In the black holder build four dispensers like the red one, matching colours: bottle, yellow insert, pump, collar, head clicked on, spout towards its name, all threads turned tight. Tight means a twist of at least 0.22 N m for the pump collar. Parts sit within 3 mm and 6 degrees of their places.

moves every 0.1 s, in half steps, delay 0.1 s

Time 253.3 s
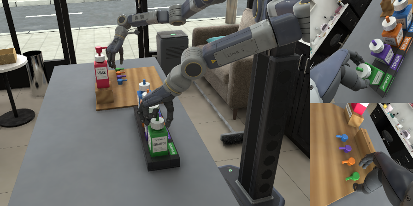C528 R440640639500600500447500415053t515513624i524581625m506581625r490540566l478539559e524578646 L496618446501600499595499469048t515485624i524422625m506421626r490460565l478460559e587532415

L502498502502458500500
L502498500502454500500l501501501
L502500498500442500500
L500500498500430500500
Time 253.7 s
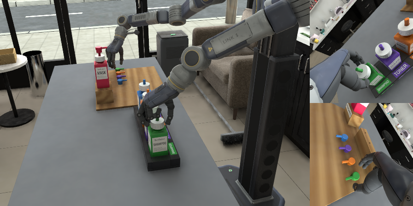C528 R440641639500600500447500415053t515513624i524581625m506581625r490540566l478539559e524578647 L496618446500600500600500496048t515485624i524422625m506421626r490460566l478460559e584527416

L498498498498418500500e466568494
L500498498498408500500
L500498500500400500500e413548514
L500500500500398500500
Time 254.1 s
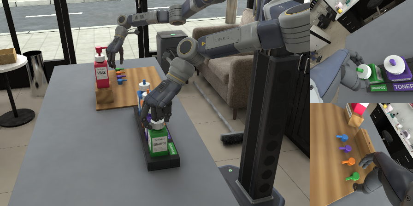C528 R440640639500600500447500415053t515513624i524581625m506581625r490540566l478539559e524577646 L496617446500600500583500556048t515485624i524422625m506421626r490460566l479461560e579542415

L502498500498398500500e400540531
L504500500498396498500
L504500502500416498500e428534535
L504502502500456498500
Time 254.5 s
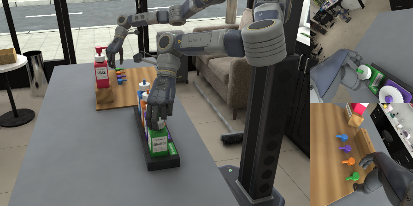C528 R440640639500600500447500415053t515513624i524581625m506581625r490540566l478539559e524578647 L496617446499600500520500598048t515485624i524422625m506421626r490460566l479461560e559551421

hold
hold
hold
hold
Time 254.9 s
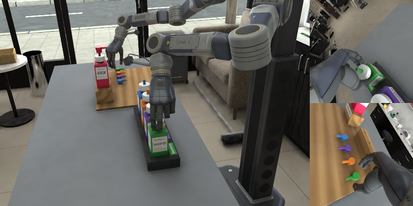C528 R440640639500600500447500415053t515513624i524581625m506581625r490540566l478539559e525578647 L496617446500600500501500600048t515485624i524422625m506421626r490460566l479461560e555553424

Le504524502
Le508542504
Lt500495500i499505500m500506500e508538504
L504498498500504500500
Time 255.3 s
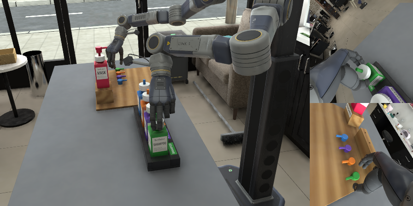C528 R440641639500600500447500415053t515513624i524581625m506581625r490540566l478539559e524578647 L496617446500600500501500600048t515485624i524422625m506421626r490460566l479461560e556558424

L502500498500508500500t499495500i500505500m500506500e502488496
L502500498500512500500t499496500i500505500m500506500
L502500500500520500500t500501500i500505500m500506500
L502500500500534500500t500499500i500501500m500501499
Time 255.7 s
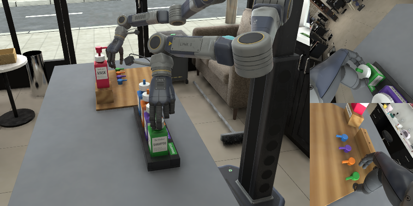C528 R440640639500600500447500415053t515513624i524581625m506581625r490540566l478539559e524578647 L496617446500600500506500600037t515481624i524428626m506428626r490460566l479461560e557558423

L504502500502554500500t500490498i500503499m500503498r500500499l500499498
L504502498502580500500t500481496i499506498m500505497r500500497l500500497
L504500498500600502500t500478495i499509498m500508497l501500497
L504500500500608502500t500480495r500500497l501500497e603460473
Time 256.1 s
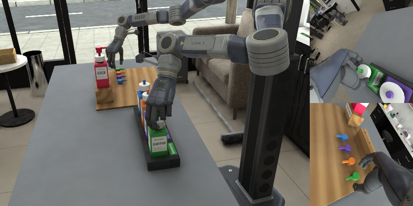C528 R440641639500600500447500415053t515513624i524581625m506581625r490540566l478539559e524578646 L496618446501600500545499589035t516479624i524429625m506430625r490460565l479461558e567554419

L502500500502606500500i499510498m500510498r500500497
L502500500502596500500r500500497l500500498e566444491
L502502500502586502500m500510497r500500497l500500498
L502500500502574502500
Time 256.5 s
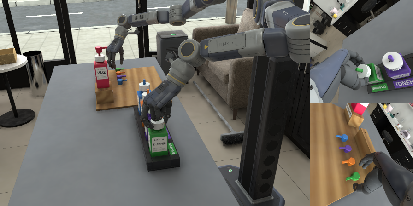C528 R440640639500600500447500415053t515513624i524581625m506581625r490540566l478539559e524578647 L496618446501600500595499532034t516478624i524429625m506430625r490460561l479461555e586544415

L502500498502560500500r500499497l500499498
L502500498500550500500
L502500498500546500500
L502500498500548500500r499499499l500499499e518564495
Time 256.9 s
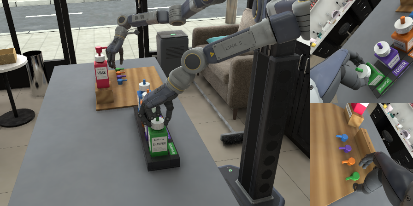C528 R440640639500600500447500415053t515513624i524581625m506581625r490540566l478539559e524578647 L496618446501600500599499485034t516478624i524429625m505430625r491459558l479460553e588533415

L502500500500558500500e522612497
L502500500500568500500e504626506
L502500500502570502500r500499499l500499499e483608513
L502500500502548502500
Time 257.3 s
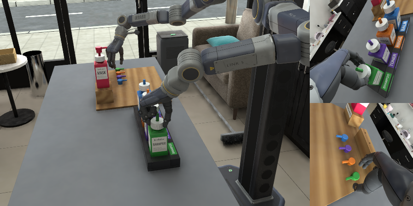C528 R440640639500600500447500415053t515513624i524581625m506581625r490540566l478539559e524578647 L496618446501600500584499446034t516478624i524429625m505430625r490458557l478459552e591552415

Le486524505
L502498500498504500500
hold
Lt500485497i499508498m501508498r500499500
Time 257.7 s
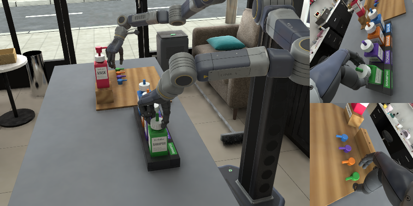C528 R440640639500600500447500415053t515513624i524581625m506581625r490540566l478539559e524578647 L496618446500600501571501429034t516478624i524429625m505430625r490458556l478458551e589561417

L502498500500494500500t500494499i499503499m500503499
L502498500500488500500t500501500i500499500m500499500r500501500
L504496500500472500500t500502500i500498500m499498500r500501500
L504498500500456500500t500503500i500497500m500497500e524476495
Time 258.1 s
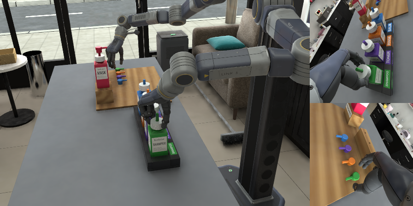C528 R440640639500600500447500415053t515513624i524581625m506581625r490540566l478539559e524578647 L496618446500600500574500432036t515480624i524428625m506429625r490457556l478458551e590560417

L504500498500444500500t500503500i500496500m500496500
L502500500500436500500t500504500i500495500m500495500r500502502l500501501e512472497
L502498502500434500500t500502500m501496500r500501506l501502505e508484498
L502498502500434500500t500501500r500501506l500502504
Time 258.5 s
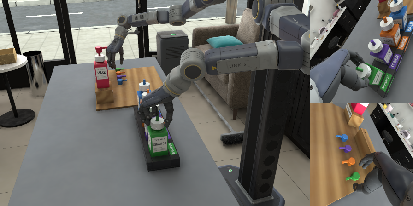C528 R440640639500600500447500415053t515513624i524581625m506581625r490540566l478539559e524578647 L496618446500600500594500466044t515483624i524424625m505424625r490459557l478458551e595555416

L502500500500434500500l501502504
L502500500500430500500r500500502l501502503
L500498498500418500500r500500502
L500498498500408500500r500500502l500500502e439550511
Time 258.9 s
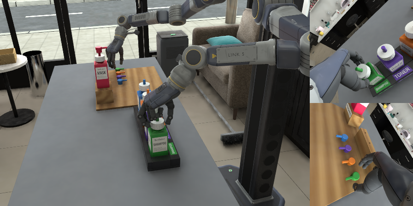C528 R440640639500600500447500415053t515513624i524581625m506581625r490540566l478539559e524578646 L497618446501600500599499515048t515484624i524422625m506422625r490460563l479462557e594557416

L500498498498406500500r500500502
L500498500498406500500r500500502
L500500500500406500500l500499501e403538529
L502500500500406498500
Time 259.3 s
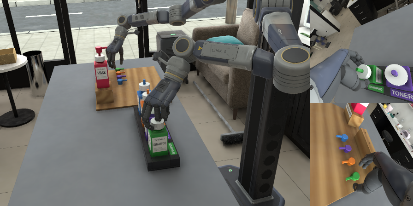C528 R440640639500600500447500415053t515513624i524581625m506581625r490540566l478539559e524578647 L496617446500600501566500575048t515485624i524422625m506422625r490460565l479462559e579568420

L504500498498406498500e406522540
L504502500498420498500e422500530
L504500500500456498500
hold
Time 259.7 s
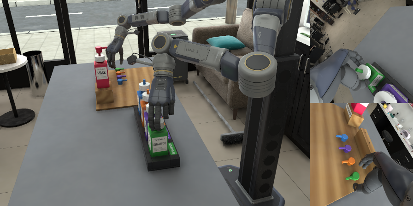C528 R440640639500600500447500415053t515513624i524581625m506581625r490540566l478539559e525578647 L496618446499600500506500600048t515484624i524422625m506422625r490460566l479461559e561572427

hold
hold
L502500500500504500500t500495500i499505500m500505500e498488496
L500500500500508500500e498480492
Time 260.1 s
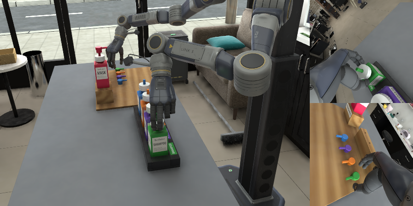C528 R440640639500600500447500415053t515513624i524581625m506581625r490540566l478539559e525578647 L496618446500600500501500600048t515484624i524422625m506422625r490460566l479461559e559572427

L502500498500512500500t500495500i500505500m500505500e505478488
L504500498500516500500t500496500i500504500m500505500e507478488
L502500498500530500500t500501500i500504500m500505500
L502500500500546500500t500499500i500501500m500501500
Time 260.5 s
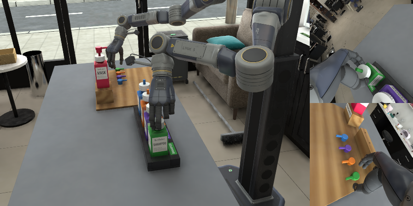C528 R440641639500600500447500415053t515513624i524581625m506581625r490540566l478539559e524578647 L496618446500600500509500600038t515480624i524427625m506427626r490460566l479461559e560567425

L504500500500560500500t500487498i500504499m500504498r500500499l500500499e551474472
L504502500502568500500t501475494i499509498m500508497r500500497l501500497e565484475
L502502498502570500500t502470490i498514496m499513495
L502500500500564502500t501472491r500500497l501499497
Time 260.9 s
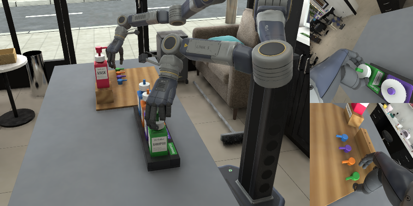C528 R440640639500600500447500415053t515513624i524581625m506581625r490540566l478539559e524578647 L496618446501600500549500587035t516478624i524428625m506429625r490460565l479461558e571563420

L502500500500540502500t501472491i498516496m500515495r500500497
Lt500475493i499515497m501513496r500500497l500500498
Lt500481495i499512498m501511497r500500497l500500498
L502500500500500500500t500480495r500500497l500500498
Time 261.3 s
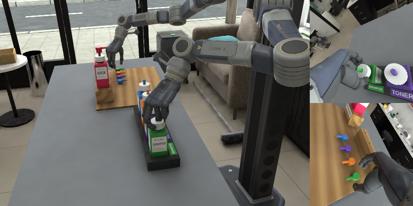C528 R440640639500600500447500415053t515513624i524581625m506581625r490540566l478539559e524578647 L496618446500600500573500568033t516477624i524429625m506429625r490460561l479460555e580561417

L502500500500502500500l500499498
L502500500500514500500r500499498l500499498
L502500498500526500500i498510498m500510497e522484493
L502500498502532500500r499499499l500499499
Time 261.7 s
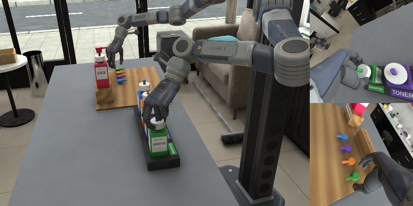C528 R440640639500600500447500415053t515513624i524581625m506581625r490540566l478539559e524578647 L496618446500600500576500565034t515478624i524429625m506430625r491460558l479459552e581561417

L502500500502532500500r499499499
L502500500500530500500
L502500500500530502500e522478495
L502500498500532502500r500498499
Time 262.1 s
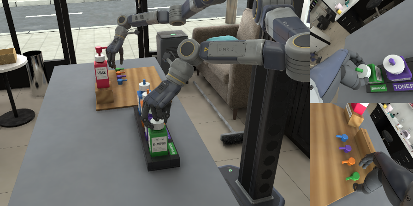C528 R440640639500600500447500415053t515513624i524581625m506581625r490540566l478539559e524578647 L496618446500600500589500545034t515478624i524429626m506429625r490459557l478458551e587557416

L504500498500532500500
L504500500500532498500
L502500500502532500500
L502500500502532500500
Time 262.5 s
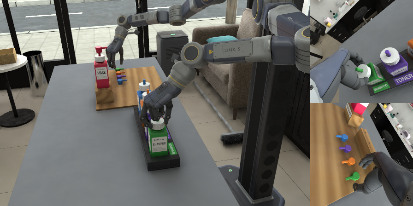C528 R440640639500600500447500415053t515513624i524581625m506581625r490540566l478539559e524578647 L496618446500600500598500522034t516478624i524429626m506429625r490457556l478458551e591552415

L502500500500532500500
L502500500500532500500
L502500500500532500500t500476494i499512497m500511497e498474498
L502500498500532500500t500473492i499514496m500513496
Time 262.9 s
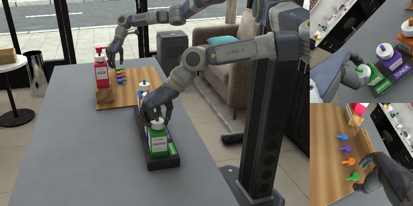C528 R440640639500600500447500415053t515513624i524581625m506581625r490540566l478539559e524578647 L496618446500600500600500498034t516478624i524429626m506430625r490457556l478458551e592547415

L502502500500532500500t500471491i498515496m499514495
L504500500500532500500
L504500500500532500500m500513495
L502500500500532500500e498518500
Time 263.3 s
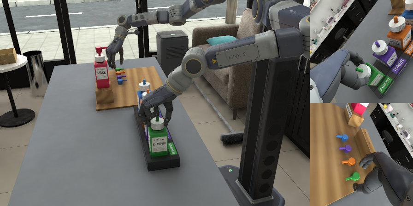C528 R440640639500600500447500415053t515513624i524581625m506581625r490540566l478539559e524578647 L496618446500600500597500475033t517478624i523429625m505430625r490457556l478458551e592545415

L502500500500532500500
L502500502500526500500t496471491
L504500502500518502500
L504500502500514502500t493471490m501512496
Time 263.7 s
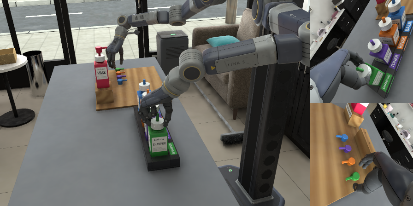C528 R440640639500600500447500415053t515513624i524581625m506581625r490540566l478539559e525578647 L496618446500600500590500456033t520478624i523429625m505431625r490457556l478458551e592549415

L504500502500512500500
L502500502500512500500
L502500502500514500500t492471491i499516496
L502500502500522500500e486510501
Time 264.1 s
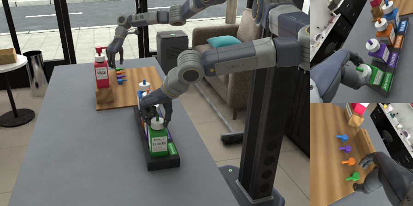C528 R440640639500600500447500415053t515513624i524581625m506581625r490540566l478539559e525578647 L496618446500600500586500449033t520477624i523429625m505431625r490457556l478458551e592552415

L504500502500530500500t490471490
L504500502500526500500
L502498500500492500500
Lt488471490
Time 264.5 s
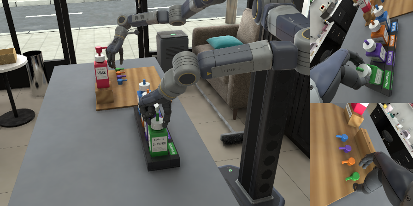C528 R440640639500600500447500415053t515513624i524581625m506581625r490540566l478539559e524578647 L496618446500600500577500436033t521477624i523429625m505431625r490457556l478458551e590554415

hold
hold
hold
L502498500500510500500
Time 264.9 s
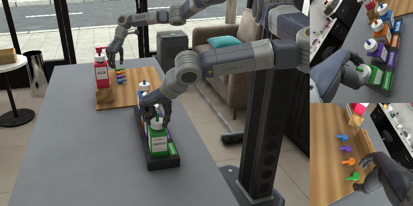C528 R440640639500600500447500415053t515513624i524581625m506581625r490540566l478539559e524578647 L496618446500600500582500443033t518477624i524429625m506430625r490457556l478458551e591553415

L502498500500516500500
Lt489472490i499515496
hold
hold
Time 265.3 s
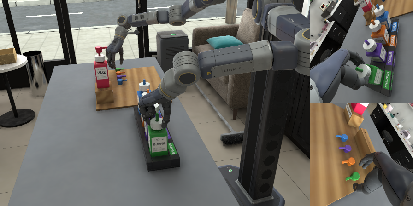C528 R440640639500600500447500415053t515513624i524581625m506581625r490540566l478539559e524578647 L496618446500600500579500438033t516477624i524429625m506430625r490457556l478458551e590554415

L502498500500510500500
R502498500 L502498500500516500500
L502498500500514500500
hold
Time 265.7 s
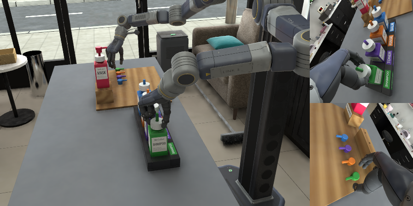C528 R440640639500600500447500415053t515513624i524581625m506581625r490540566l478539559e524578647 L496618446500600500575500434033t517477624i524429625m506430625r490457556l478458551e590555416

Lt489472490
hold
L502498500500502500500t495479494i499511497m501510496
L502498500500498500500t496493498i500504499m500504499e500490498
L502498500500492500500t500501500i500499500m500499500
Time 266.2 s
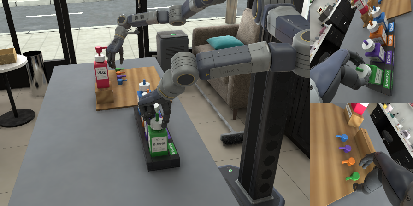C528 R440640639500600500447500415053t515513624i524581625m506581625r490540566l478539559e524578647 L496618446500600500575500434033t518478624i524429625m506430625r490457556l478458551e589555416

L504498500500474500500t499502500i500498500m500498500
L502498500500458500500t499503500i500497500m500496500e512468497
L502498500500452500500t499503500i500496500m500496500e502444496
L502498500500450500500t499508500i499491500m500491500r500502503l501502502
